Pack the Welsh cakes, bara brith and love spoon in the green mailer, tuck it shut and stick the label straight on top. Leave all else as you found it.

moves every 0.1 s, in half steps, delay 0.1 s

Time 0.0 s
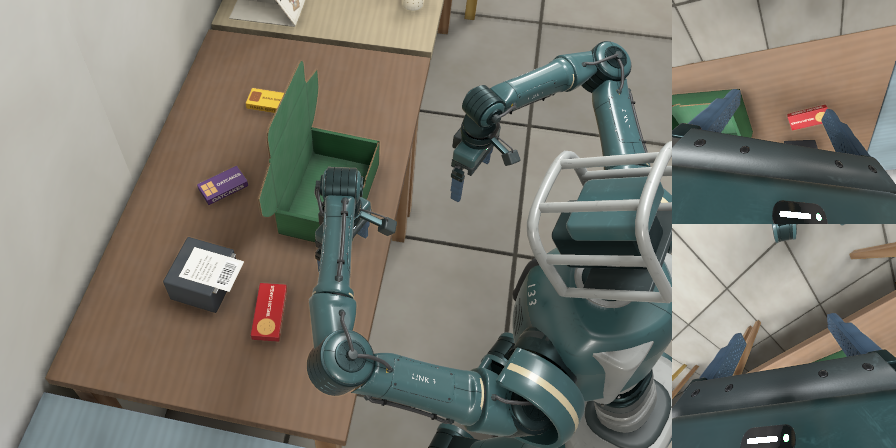C555 R558817499500600500442499418110e623774534 L492807446500600501442501418110e491766372

hold
R500496500 L500496500
R500488500e500488500 L500488500e500488500
R500476500e500474500 L500476500e500474500
R500464500e500464500 L500464500e500464500
R500454500e500458500 L500454500e500458500
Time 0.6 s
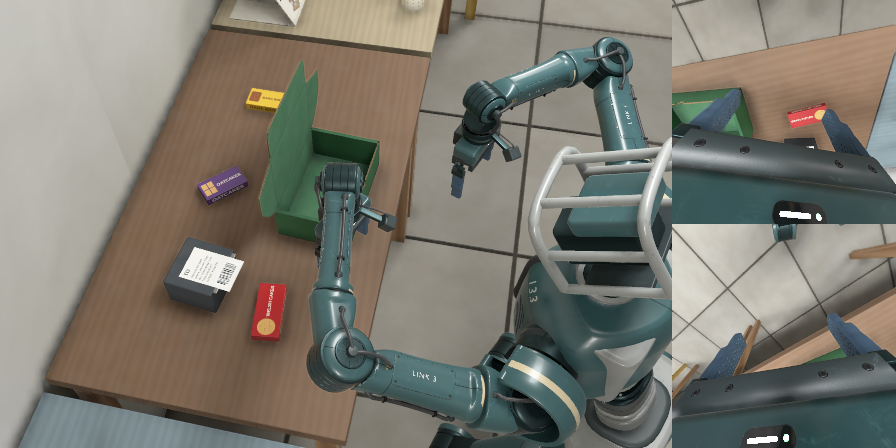C555 R558813499500600500442499418110e623771534 L492803446500600501442501418110e491763372

R500448500e498454499 L500448500e502454501
R500450500e498456499 L500450500e502454501
R500458500e500458500 L500458500e500458500
R500460500e500458500 L500460500e500458500
R500460500e500458500 L500460500e500460500
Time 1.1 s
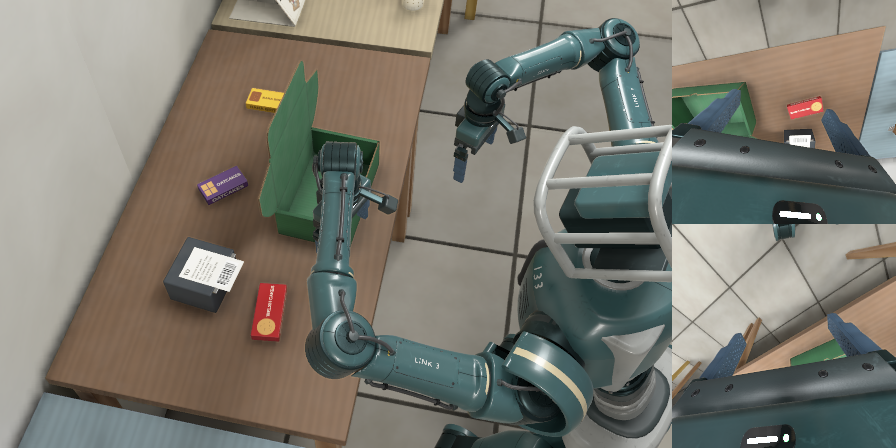C555 R558800499499600500442499418110e623759534 L492790446500600501442501418110e492751372

R500462500e500460500 L500462500e500460500
R500462500e500460500 L500462500e500460500
R500460500e500460500 L500460500e500460500
R500458500e500460500 L500460500e500460500
R500460500e500462500 L500462500e500462500
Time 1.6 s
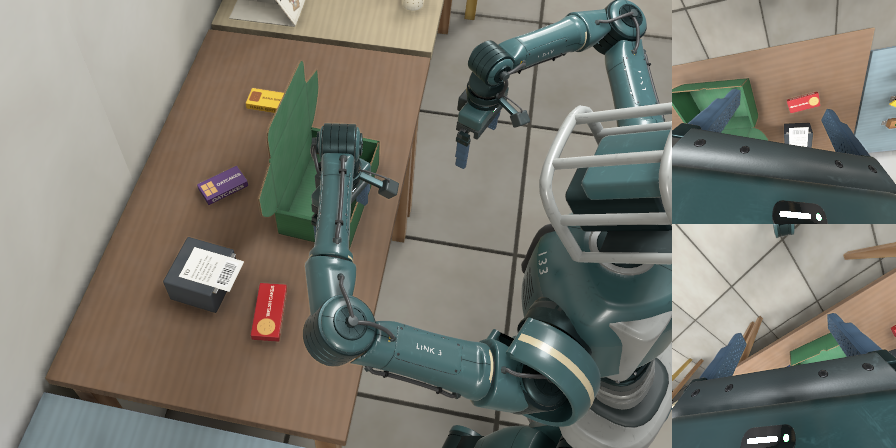C555 R558788499499600500442499418110e623748534 L492779446500600501442501418110e492740372

R500464500e500464500 L500464500e500464500
R500464500e500464500 L500462500e500464500
R500466500e500464500 L500464500e500464500
R500466500e500464500 L500466500e500464500
R500468500e502464501 L500468500e498466499
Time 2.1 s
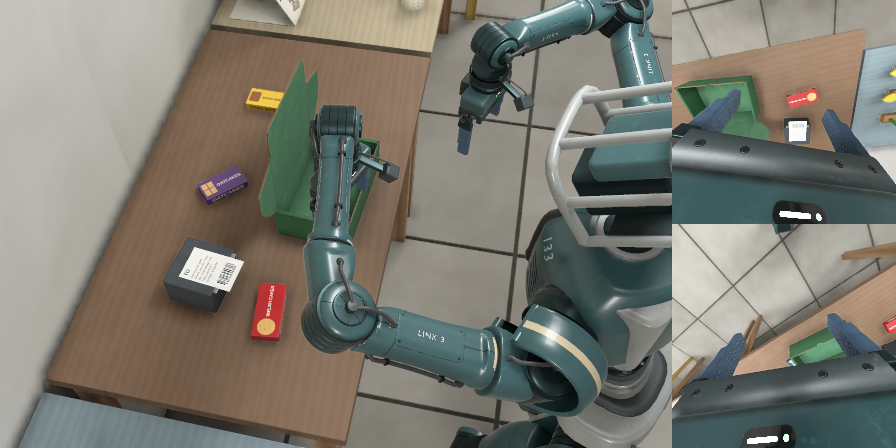C555 R558779499500600500442499418110e623738534 L492769446500600501442501418110e492729372

R500476500e502468501 L500476500e497468497
R500488500e502482501 L500488500e498480499
hold
hold
R500498500
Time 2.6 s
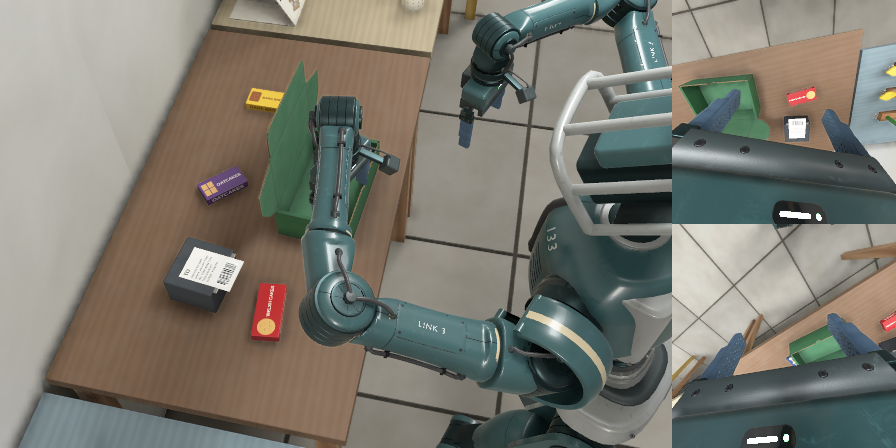C555 R558775499500600500442499418110e623732534 L492765446500600501442501418110e491723372

hold
hold
L500502500500502500500
L503510497504506498500
L505520494508514496500e487528481
L504532488511522496500e480548471
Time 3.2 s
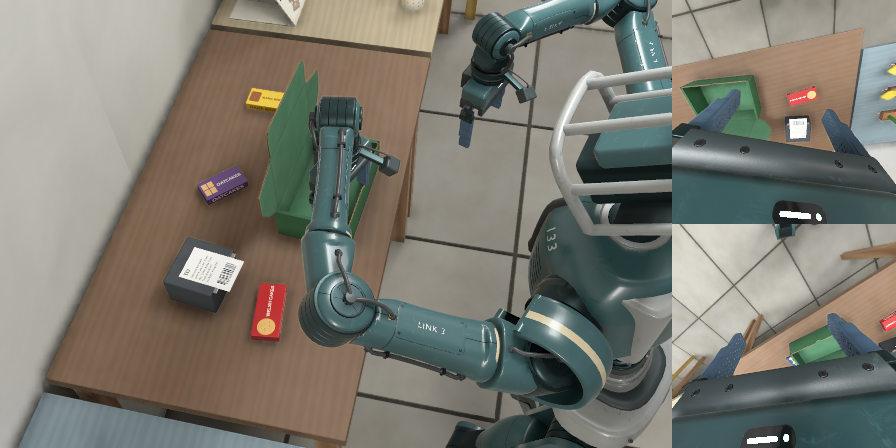C555 R558774499499600500442499418110e623732534 L493766446501600502441502419110e491724371

L505540484517528495500e479562457
L508544478523532498500e482572444
L509544474527536502500e486580435
L507542467528536507500e495578427
L506538461528534513500e506572417
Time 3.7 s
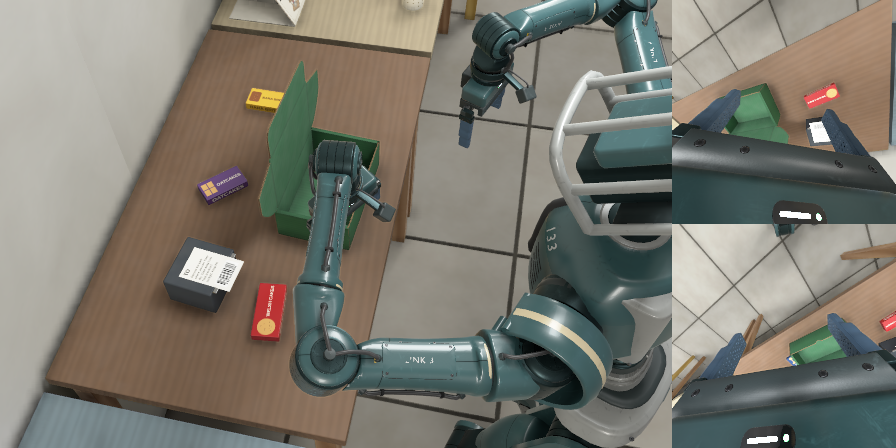C555 R558774499499600500442499418110e623732534 L494776441505598519422515440110e486741358

L506530458526530516500e513566418
Re502498501 L504524457522528521500e522558422
L503520458519524524500e527544426
L503514461515520523500e528530438
L504508467509516520500e525520448
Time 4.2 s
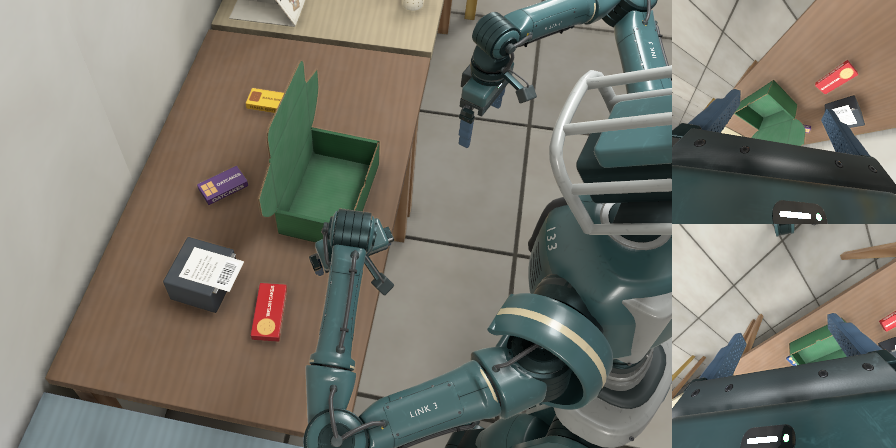C555 R558774499499600500442499418110e623732534 L495784430496591540406511468110e490758337

L505506475506512515500e519512467
L503502487502506510500
hold
hold
hold
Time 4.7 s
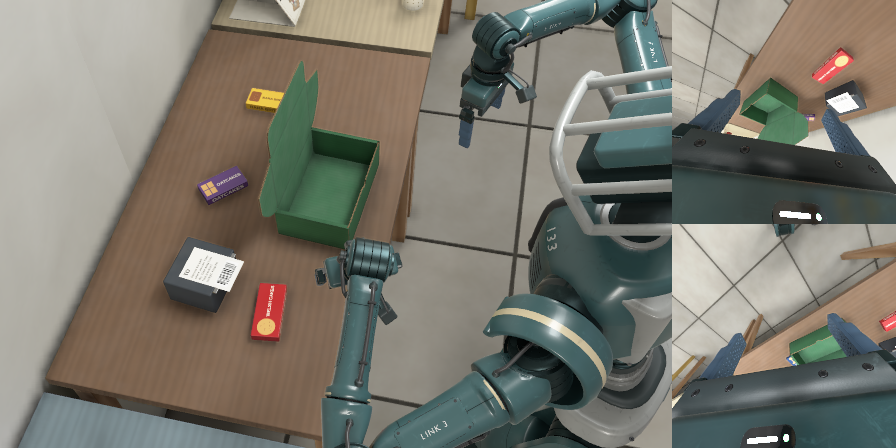C555 R558774499500600500442499418110e623732534 L496786424489588546403500477110e495761328

hold
R499500494497502500500
R497502485492504501500
R496506473485506503500
R494506459476508504500
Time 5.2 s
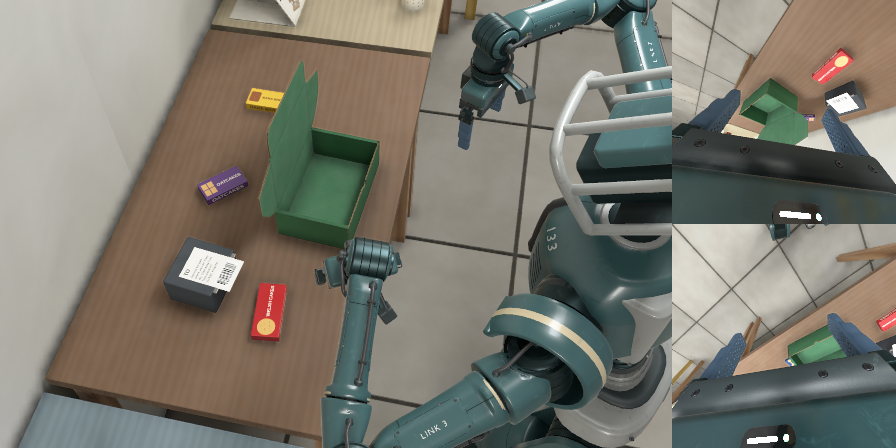C555 R557775497499600495441496420110e623732534 L496786424489588545403500477110e495761328

R493504448469512503500
R492500437462516502500e503510503
R490494427455520502500e507512504
R488484420449524499500e506518505
R486472416443528497500e506522505
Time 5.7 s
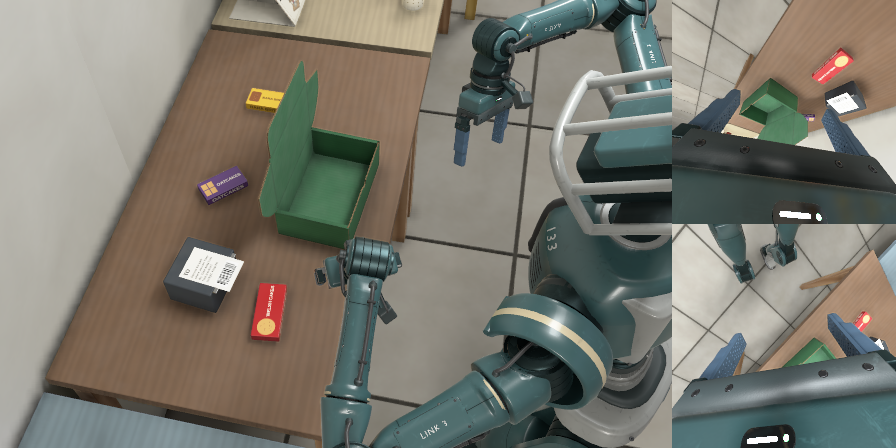C555 R555774480493592463430469435110e624735535 L496786424489588545403500477110e495760328

R483460414438534493500e511522506
R480446417432538488500
R473432426426542483500
R467418439419546475500
R459410459416548467500
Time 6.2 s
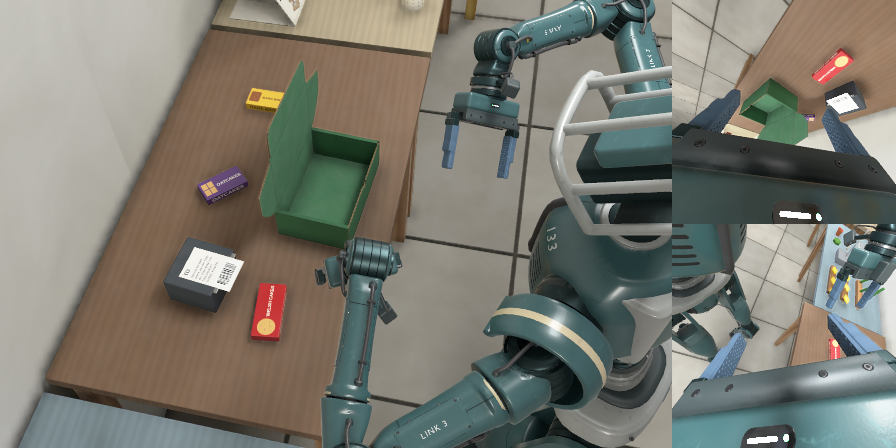C555 R549760459479555419412453490110e625742536 L496786424489588545403500477110e495760328

R451404481412552462500
R441406506410554455500e517524501
R434416534407552447500
R429430558406552441500
R428448575406550438500
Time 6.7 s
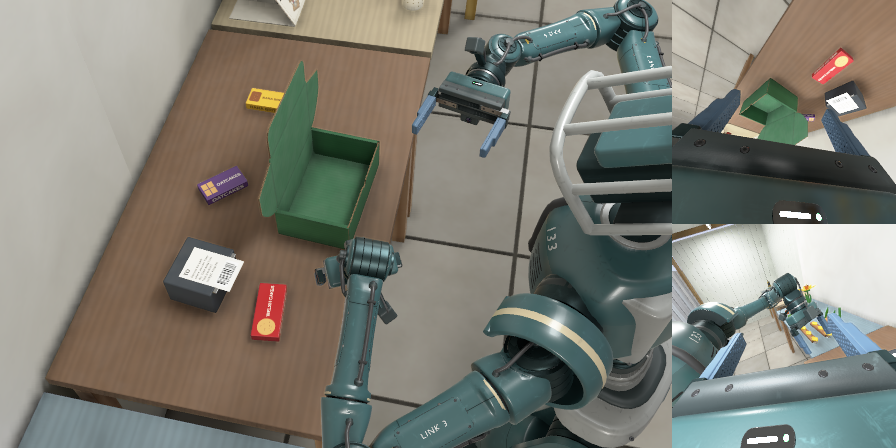C555 R534736460447497415416512553110e629750537 L496786424489588545403500476110e495760328

R432468586405548436500
R440488593405544436500
R450504593405542436500
R460522594407540437500
R473540587411540438500
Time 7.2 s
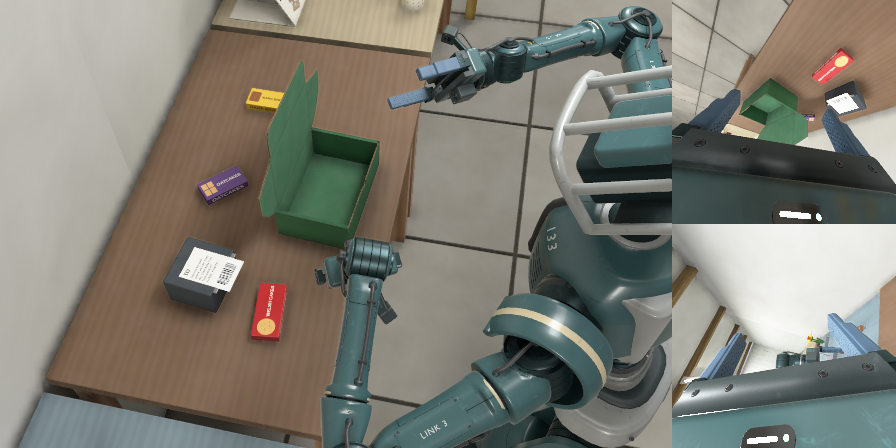C555 R518732484410484459471592527110e633755537 L496786424489588545403500476110e495760328

R486558577413538439500
R498574566414538440500
R513584554420538443500e508512499
R524588543425538444500e504512498
R537588530431538446500e504512498
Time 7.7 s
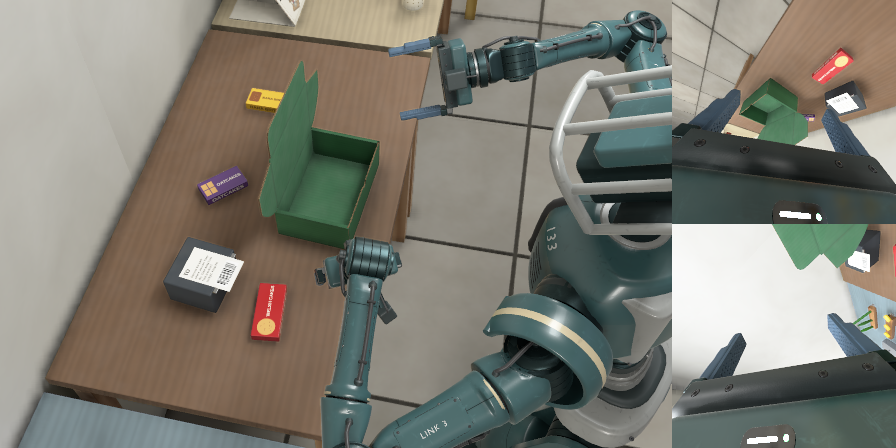C555 R517750502402519494520585450110e636758537 L496786424489588545403500477110e495760328

R548588521438538447500
R555584512446536449500
R559574504452534451500e501502498
R562566497458532453500e498508499
R562556494466528459500e506508499
